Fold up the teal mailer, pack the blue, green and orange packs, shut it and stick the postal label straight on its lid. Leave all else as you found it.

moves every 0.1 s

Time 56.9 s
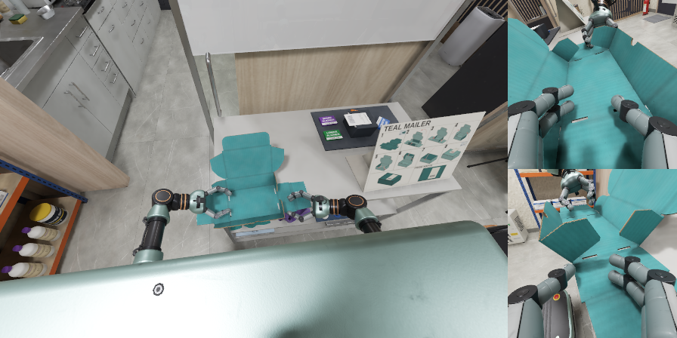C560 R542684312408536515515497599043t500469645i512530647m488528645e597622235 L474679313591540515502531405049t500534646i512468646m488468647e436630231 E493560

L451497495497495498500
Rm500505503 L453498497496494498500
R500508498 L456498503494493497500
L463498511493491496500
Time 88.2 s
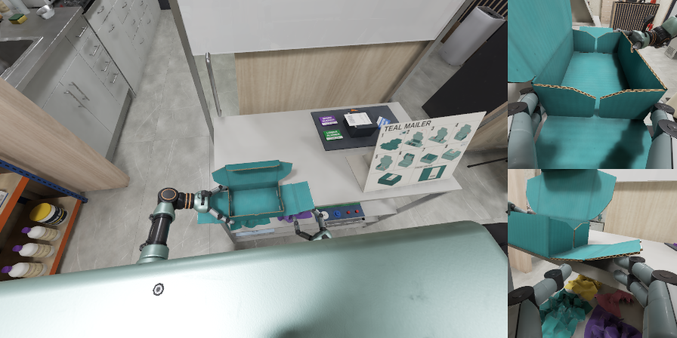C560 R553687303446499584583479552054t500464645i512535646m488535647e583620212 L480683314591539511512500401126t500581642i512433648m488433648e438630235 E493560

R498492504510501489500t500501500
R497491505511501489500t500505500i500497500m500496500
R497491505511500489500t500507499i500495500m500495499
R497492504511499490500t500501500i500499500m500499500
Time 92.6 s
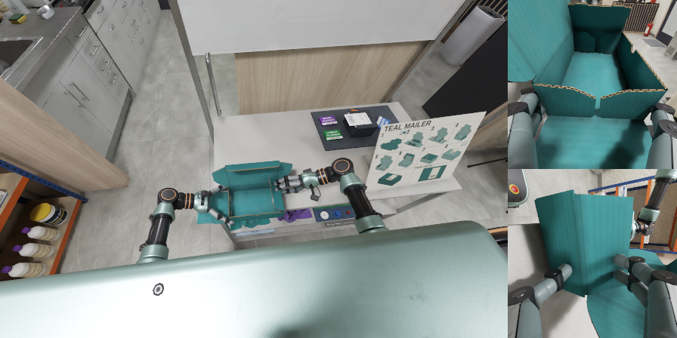C560 R531670323414549490451413494055t500464645i512535646m488536647e588626251 L480683313591539511512501401126t500581642i512433649m488434648e438630234 E493560

R495506498501500489500i500505500
R495508499501500489500t500497500i500506500m500503500
R494509499501500489500
R494510498502500489500t500501500i500499500m500497500
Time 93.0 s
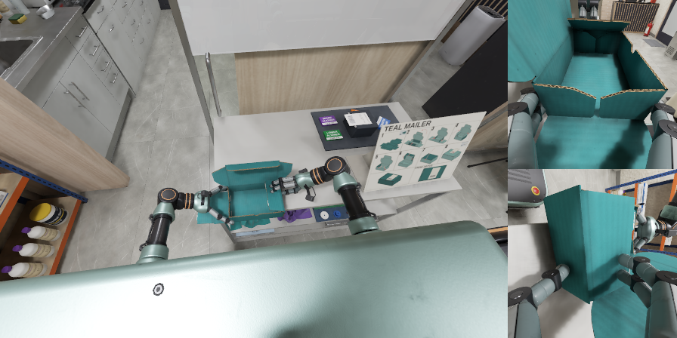C560 R529674323423563491438422493063t500461645i512541646m488540646e584628250 L480683313591539511512501401126t500581642i512433649m488434648e438630234 E493560

R495513498502500488500t500505500i500496500
R497514499501500487500t500507500i500494500m500495500
R499511499500500490500i500494500m500494500
R499506499500500494500t500502500i500494500
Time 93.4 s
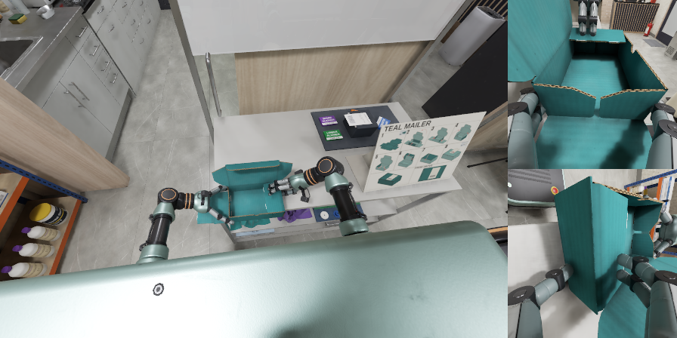C560 R528678323433574493427432492055t500467645i512539646m488539646e578629249 L480683314591539511512501401126t500582642i512433649m488434648e438630234 E493560

R500505499501499495500m500494500
R500505499501499495500
R500504499500500496500
R501504499500500496500t500501500i500497500m500498500
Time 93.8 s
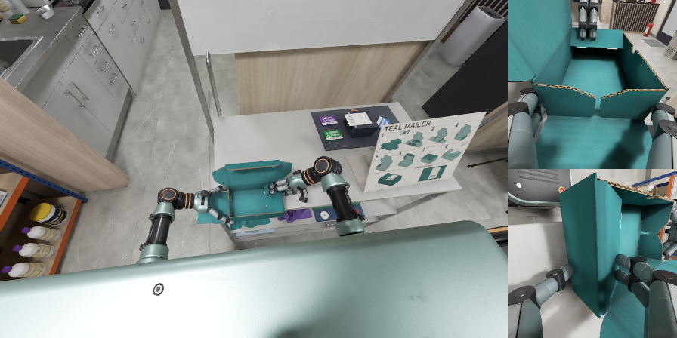C560 R528680323437578493423437491053t500467645i512536646m488536646e576629249 L480683313591539511512501401126t500582642i512433649m488434648e438630234 E493560

R501504499500500496500i500498500
R501503499500500496500
R501502499500500496500
R501502499501500496500m500498500
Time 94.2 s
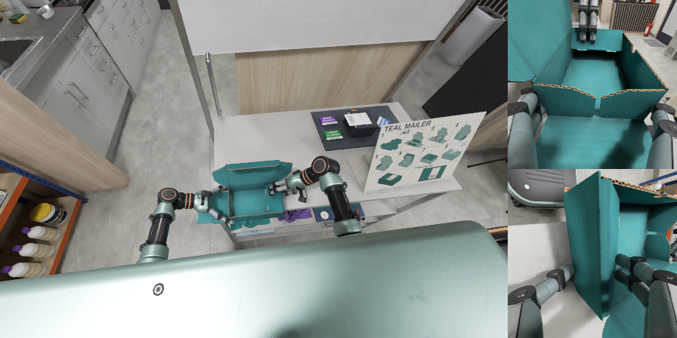C560 R529681323442581493420441491052t500467645i512537646m488537646e574630248 L480683313591539511512501401126t500582642i512433649m488434648e438630234 E493560

R501503499501500497500t500506499i500493499m500493499
R502503499500500497500
R503503499500500497500t500507498i500492499m500492499
R504503499500500497500t500506499i500491500m500491500
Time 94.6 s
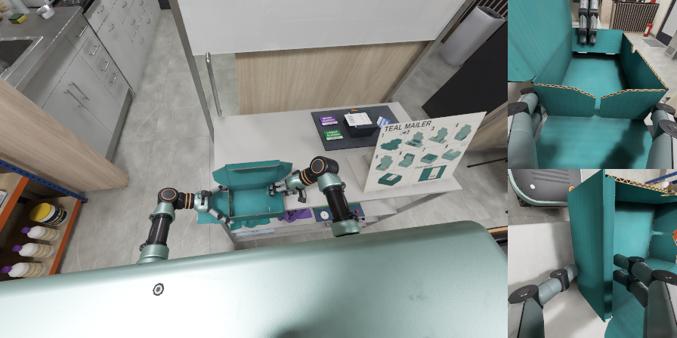C560 R530682323445583494417445490042t500474644i512533646m488533646e573630248 L480683313591539511512501401126t500582642i512433649m488434648e438630234 E493560

R504504499500500497500t500506499i500490499m500490499
R504504499500500497500t500506499i500490499m500490499
R504503499500500497500t500507499i500490499m500490499
R504502499t500507499i500490499m500490499
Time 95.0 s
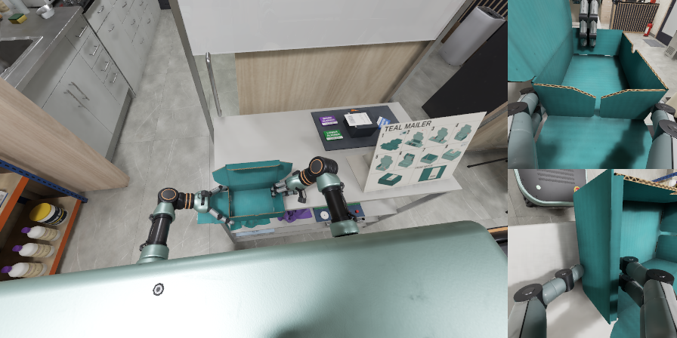C560 R531683323448585494415448491027t500481643i512525646m488525646e572630248 L480683313591539511512501401126t500582642i512433649m488434648e438630234 E493560

R504500499t500507498i500490498m500490498
R503497499t500507498i500489498m500489498
R503495499t500507498i500489498m500489498
R502493500t500507499i500490498m500490498
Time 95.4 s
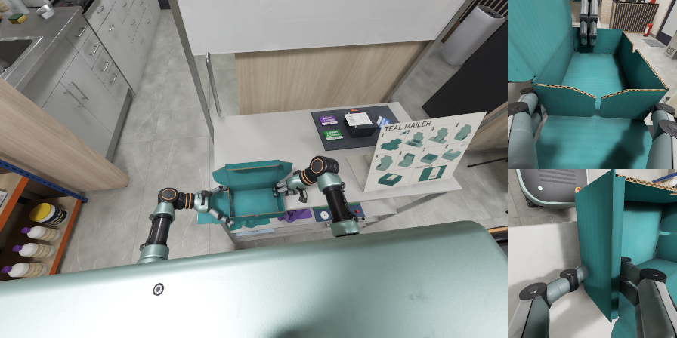C560 R532682323449586494415448491012t500488641i512517645m488517645e572630248 L480683313591539511511500401126t500582642i512433649m488434648e438630234 E493560

R502492500t500509498i500491498m500491498
R501492500t500510497i500491498m500491498
Rt500511496i500491498m500491498
Rt500512495i500489497m500489497
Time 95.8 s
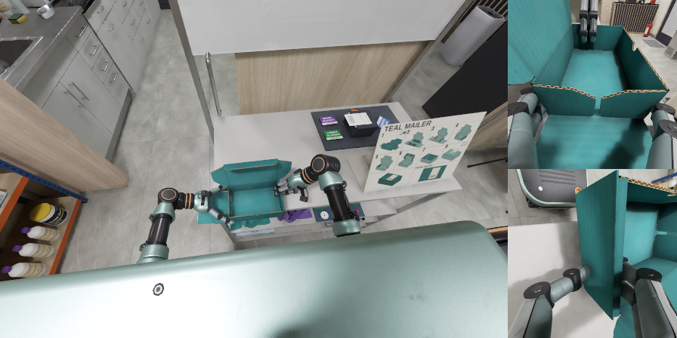C560 R532680323449586494415448491007t500490642i512514645m488514645e573630248 L480683313591539511512500401126t500582642i512433649m488434648e438630234 E493560

R500500499t500513494i500488496m500488496
R500503499t500514493i500487495m500487495
R499505499t500516493i500487495m500487495
R499504499t500516492i500486494m500486494
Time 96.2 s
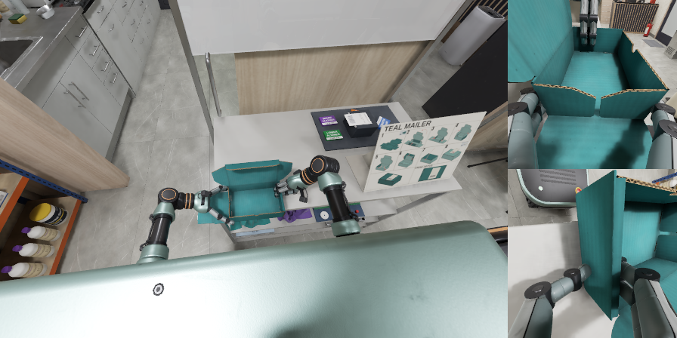C560 R532681323449586494415448491006t500490642i512513646m488513645e572630248 L480683313591539511512500401126t500582642i512433649m488434648e438630234 E493560

R499502499t500517491
Rt500518490i500485494m500485494
R499499499
hold
R498499500 L499500500t500482507i500513504m500519504
R493500506501500499500 L494499506t500494503i500504502m500506502
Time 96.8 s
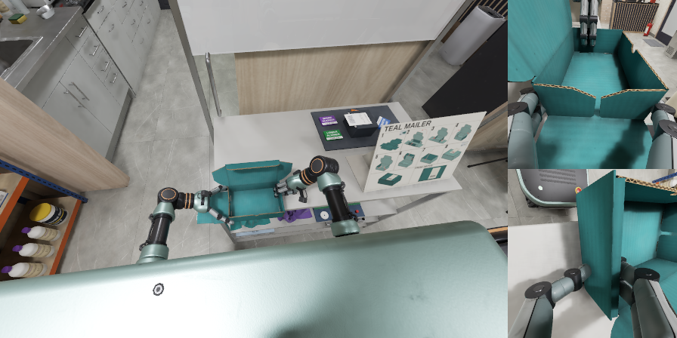C560 R531682324449586494415449490005t500491642i512513646m488513646e572630248 L479683314591539511511500401126t500582642i512432649m488433648e438630234 E493560

R486501513501499498500 L487498513t500501500i500499500m500499500
R477501522500499496500 L479498522t500502499i500499500m500498500
R471500529500500494500 L473499529t500502498i500498499m500497500
R469500532501500494500 L470499532t500503498i500497499m500497499
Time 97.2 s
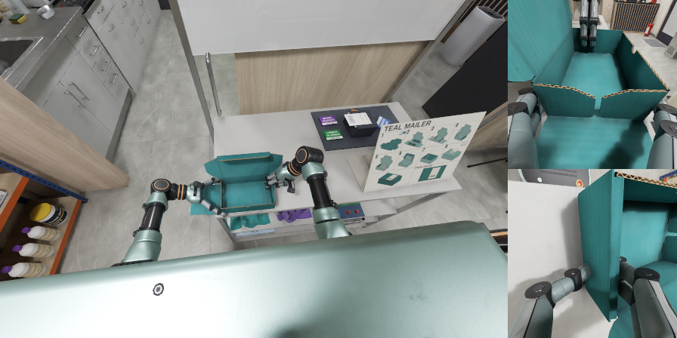C560 R521682334454589494412454489005t500491642i512513645m488513645e561630257 L470683324591539511512500401126t500585640i512429648m488429648e432628244 E493560

R469500532501500494500 L471499532t500505496i500489494m500489494
R470500531 L472499530t500503498i500487493m500489494
R472500529 L473498529t500499500
R478500524500500502500 L476499525t500496502i500495497
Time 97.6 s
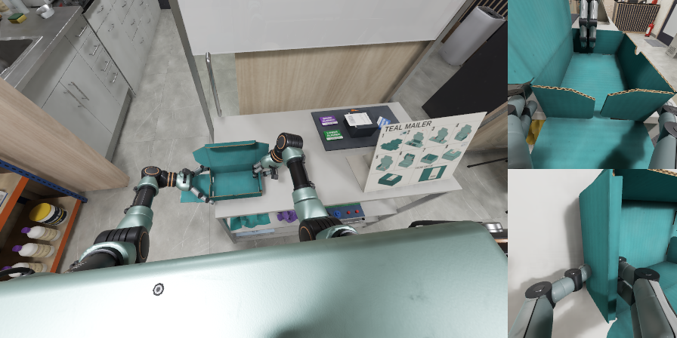C560 R510682345458591495410458489004t500491642i512513645m488513645e548625270 L459683335591539510511500401126t500589637i512418642m488420643e426621262 E493560

R485500518500500504500 L482499517501498500500t500494504i500501501m500499500
R493500509 L486499502503493498500t500495503
L487498490505486497500
L487498484505483495500t500498501
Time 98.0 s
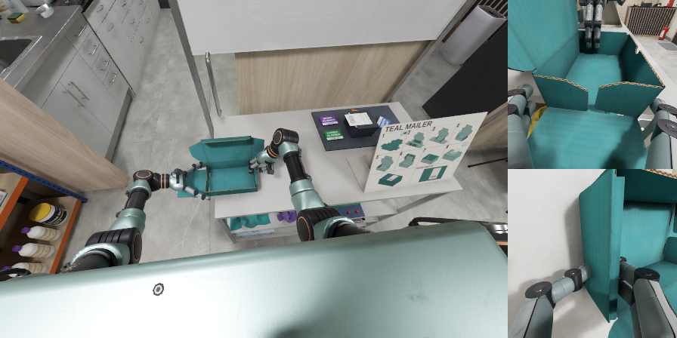C560 R506682350455589494411455489005t500491642i512513646m488513645e547623275 L451682337590535525525504403126t500583641i512418642m488419643e422621260 E493560

L486497483506483494500t500496502i500505503m500505503
L487495487507485495500t500489504i500513504m500513504
L488494489508489497500i500513504m500513504
L490490492509499501500t500492503i500511502m500511502
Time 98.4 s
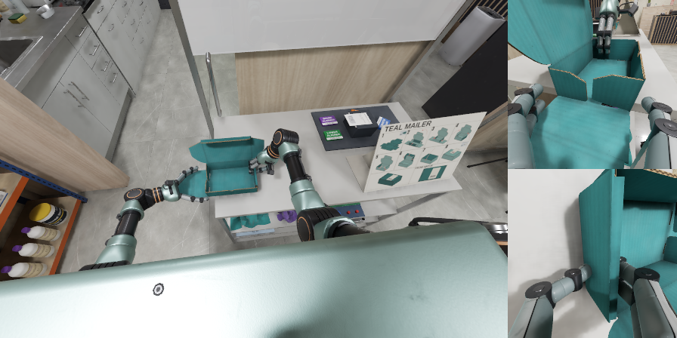C560 R506682350455589494411455489005t500491642i512513646m488513645e547623276 L445680333586527544542512410125t500573645i512430646m488430647e419625243 E493560

L491487494510508505500i500512500m500512500
L492484496511512508500t500497501i500512500m500512500
L492484497511513508500t500494500i500511500m500511500
L492483497511514508500t500490500i500512500m500512500
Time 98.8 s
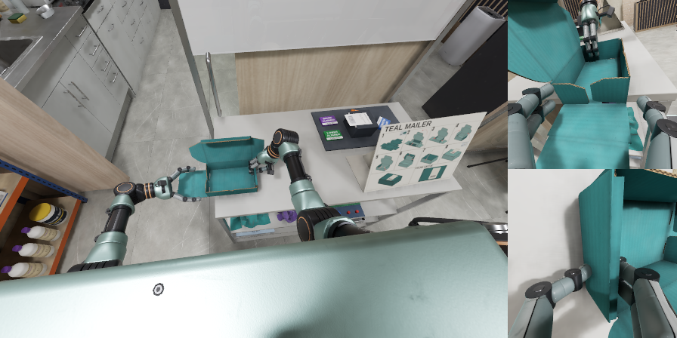C560 R506682350455589494411455489005t500491642i512513646m488513645e547623276 L441674331589530533524530408106t500567646i512444647m488444647e415623243 E493560

L492483496511513508500t500490500i500512500m500512500
L493483496511513508500t500490500i500512500m500512500
L494483497511513509500t500491499i500512500m500512500
L495483498511513509500t500491499i500512500m500512500
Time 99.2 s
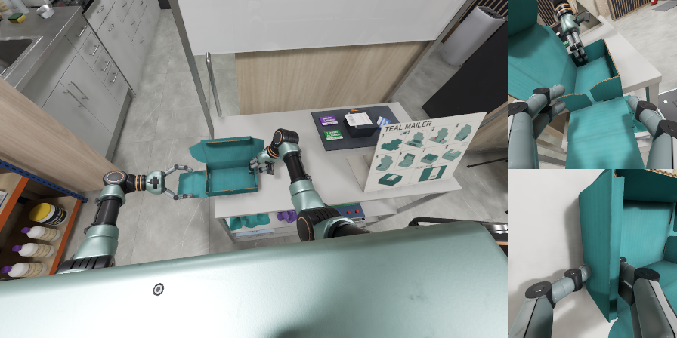C560 R506682350455589494411455489005t500491642i512513646m488513645e547623276 L438667330590538521501547411079t500554646i512459647m488459647e411621245 E493560

L499485497511513508500t500491500i500512500m500512500
L503486497511514505500t500490500i500505500m500505500
L508487498511514503500t500489500i500505500m500505500
L517489500512514500500t500490500i500504500m500504500
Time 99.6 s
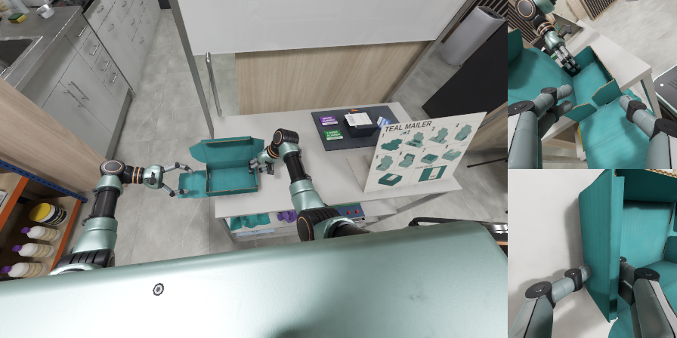C560 R506682350455589494411455489005t500491642i512513646m488513645e547623276 L439662329590542510482559421061t500544646i512466647m488466647e411620249 E493560

L525491501512514497500t500488500
L530492501512514496500t500498500
L532492501512514496500t500490498i500509498m500509498
L532493501512514496500t500498500i500501500m500501500
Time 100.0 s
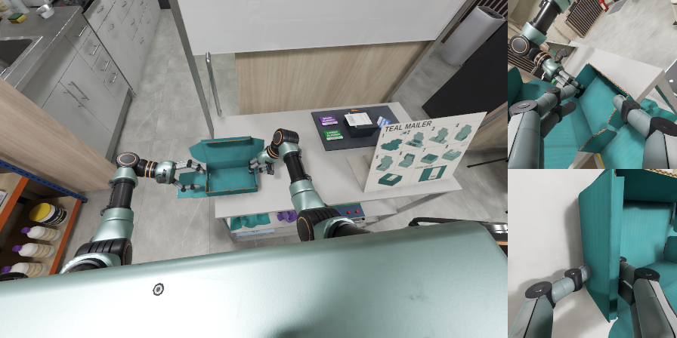C560 R506682350455589494411455489005t500491642i512513646m488513645e547623276 L452659329593536497470574440043t500533645i512473646m488473646e418621255 E493560

L531493501512514497500t500491499i500505499m500505499
L532493501512514497500t500499501i500496501m500496501
L532493502512513496500
L534494501513512496500
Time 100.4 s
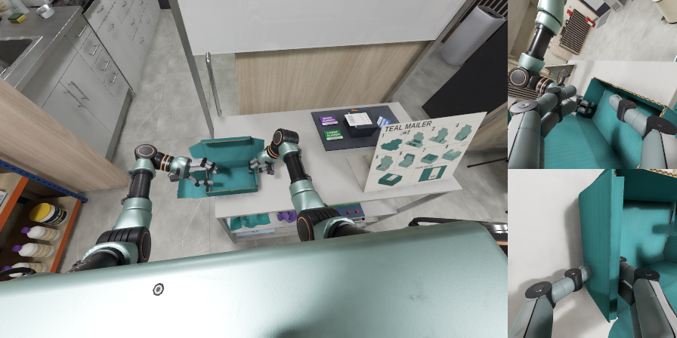C560 R506682350455589494411455489005t500491642i512513646m488513645e547623275 L466656330593532484464585462043t500531646i512471647m488471647e427622262 E493560

L535495501514510496500
L537496500515507495500
L539497499517504494500
L540498499518502494500
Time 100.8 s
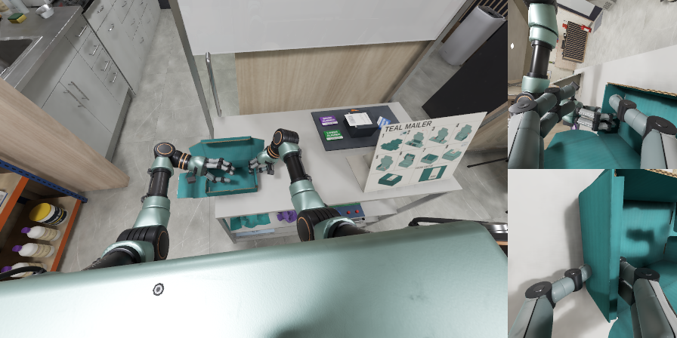C560 R506682350455589494411455489005t500491642i512513646m488513645e547623275 L482655330594529483468594487044t500531646i512470647m488470647e437623263 E493560

L540498499517502494500
L540498499517502494500
L540499500517502494500
L536501502515500494500
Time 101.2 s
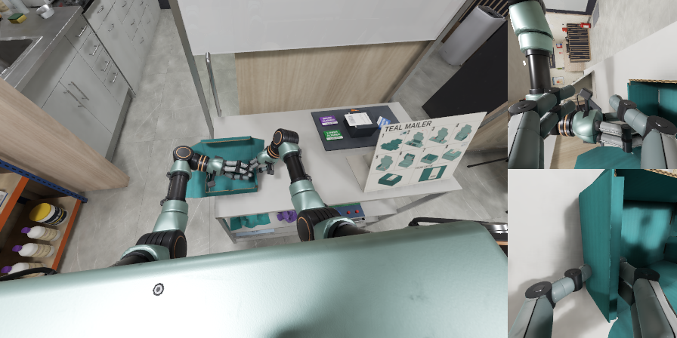C560 R506682350455589494411455489005t500491642i512513646m488513645e547623275 L497654331596525486476597510044t500531646i512470647m488470647e448624261 E493560

L530505504511498495500
R500500499 L522511507506496496500
L514513509502494498500
L506509506500495499500
